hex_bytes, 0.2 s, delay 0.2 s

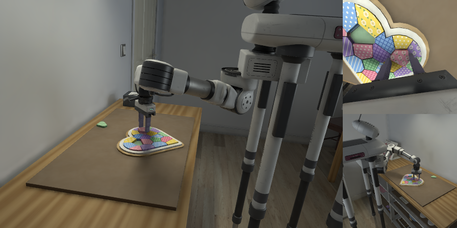R -95 454 1083, 0 100 0, -58 0 82, 48. Base. Camera 1332, 2 33 94, 100 -7 0

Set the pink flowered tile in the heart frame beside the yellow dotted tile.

7FF7FE8348008008009C8800800800
